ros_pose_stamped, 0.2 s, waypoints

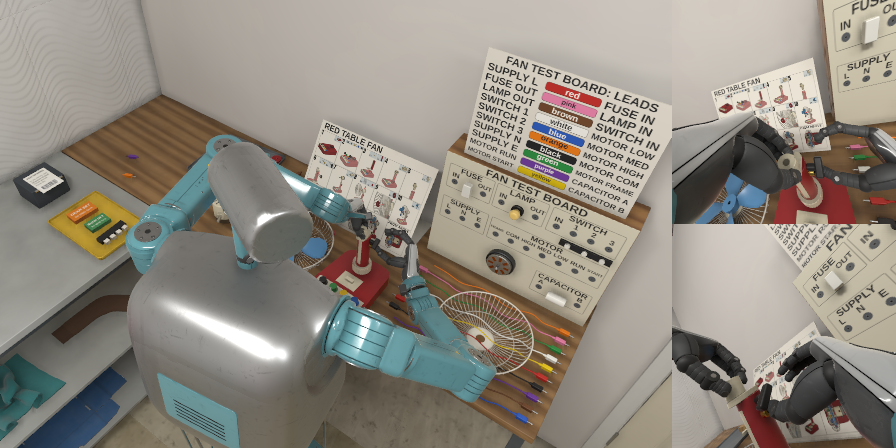R 521 -105 173, 20 98 0, 90 -19 39, 39, tips 12 23 124, 21 77 125, 4 76 126. L 494 -51 216, 11 -32 -94, -95 -32 0, 19, tips 16 -29 125, 21 -63 125, 5 -64 126. Base. Camera -472 -423 1281, 64 30 -71, 44 -90 2
right_pose: {position: {x: 0.5207, y: -0.1052, z: 0.1727}, orientation: {x: -0.449, y: -0.547, z: -0.626, w: 0.328}}
right_gripper: {position: 0.0388}
right_thumb: {thumb_x: 0.0117, thumb_y: 0.0226, thumb_z: 0.1235}
right_index: {index_x: 0.0210, index_y: 0.0765, index_z: 0.1250}
right_middle: {middle_x: 0.0042, middle_y: 0.0763, middle_z: 0.1255}
left_pose: {position: {x: 0.4943, y: -0.0514, z: 0.2163}, orientation: {x: 0.800, y: -0.576, z: 0.139, w: 0.098}}
left_gripper: {position: 0.0195}
left_thumb: {thumb_x: 0.0158, thumb_y: -0.0290, thumb_z: 0.1247}
left_index: {index_x: 0.0212, index_y: -0.0628, index_z: 0.1253}
left_middle: {middle_x: 0.0045, middle_y: -0.0642, middle_z: 0.1260}
base: {forward: 0.0000, left: 0.0000, turn_left: 0.000}

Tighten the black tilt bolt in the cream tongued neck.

right_pose: {position: {x: 0.5121, y: -0.1025, z: 0.1846}, orientation: {x: -0.441, y: -0.554, z: -0.631, w: 0.317}}
right_gripper: {position: 0.0462}
right_thumb: {thumb_x: 0.0138, thumb_y: 0.0147, thumb_z: 0.1245}
right_index: {index_x: 0.0210, index_y: 0.0764, index_z: 0.1250}
right_middle: {middle_x: 0.0043, middle_y: 0.0768, middle_z: 0.1255}
left_pose: {position: {x: 0.4939, y: -0.0526, z: 0.2165}, orientation: {x: 0.800, y: -0.575, z: 0.140, w: 0.099}}
left_gripper: {position: 0.0043}
left_thumb: {thumb_x: 0.0185, thumb_y: -0.0470, thumb_z: 0.1196}
left_index: {index_x: 0.0198, index_y: -0.0510, index_z: 0.1213}
left_middle: {middle_x: 0.0049, middle_y: -0.0551, middle_z: 0.1228}
base: {forward: 0.0001, left: 0.0001, turn_left: 0.000}
